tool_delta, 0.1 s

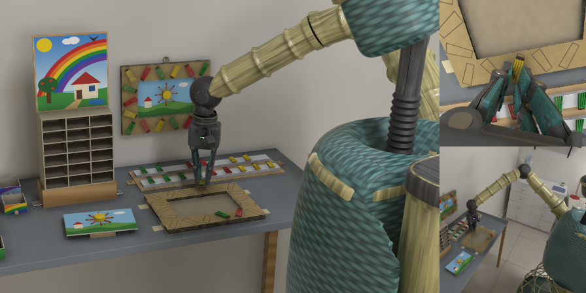R -13 809 1777, 0 100 -1, -100 0 9, 14. Base. Camera 1641, 1 38 93, 100 -4 0

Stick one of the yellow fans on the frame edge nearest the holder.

R501501502500500504495
